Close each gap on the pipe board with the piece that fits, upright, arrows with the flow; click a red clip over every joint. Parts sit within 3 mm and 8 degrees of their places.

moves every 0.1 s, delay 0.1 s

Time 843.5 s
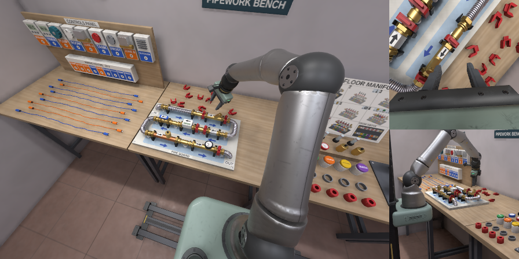C553 R527648399478596518450473582052e553547310

R499521559510485476500e465541533
R500524557511484474500e462544530
R499525552511483474500
R499522539509485478500
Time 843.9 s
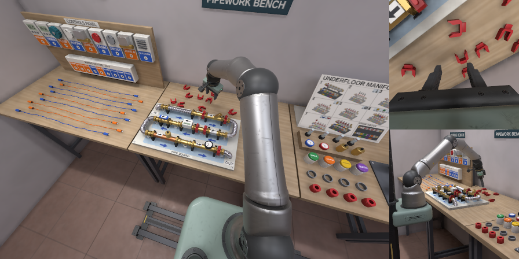C553 R526656426508595532424485563052e538565325

R500518525507489483500
R502511512504494491500
R502506503
hold
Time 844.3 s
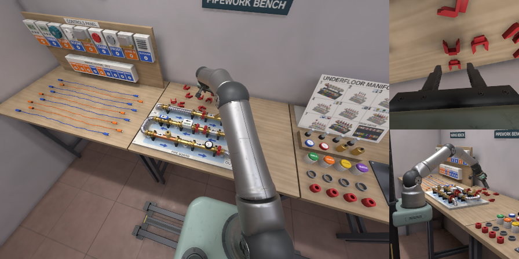C553 R525662438524587544412500548052e528577330

hold
hold
hold
R501501499
hold
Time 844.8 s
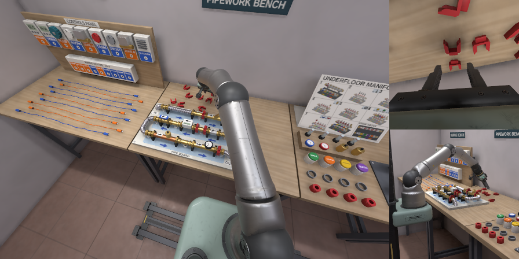C553 R525663438524587544412500548052e528577330

R501501500
hold
hold
hold
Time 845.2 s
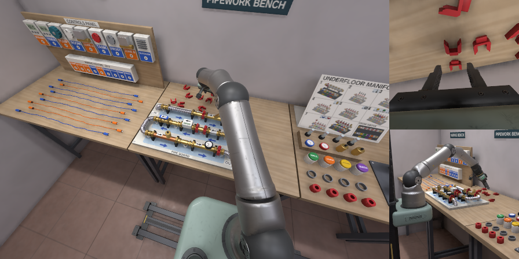C553 R526663438524587544412500548052e528577330

R500513500
R500526500
R500529500
R500525500
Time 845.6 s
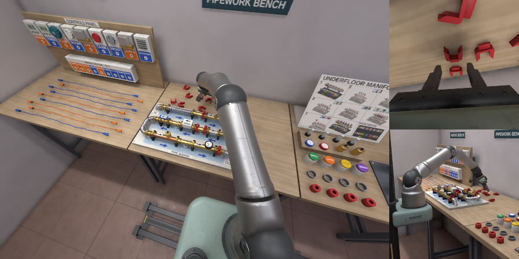C553 R526670438524587544412500548052e527580331

R500519500
R500514500
hold
R499502500
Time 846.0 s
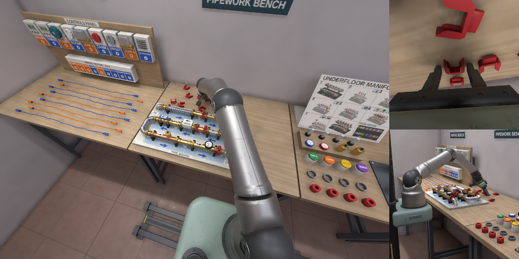C553 R526678438524587544412500548052e526585333

R499500500500500500460
R500500500500500500460
R501500500500500500461
hold
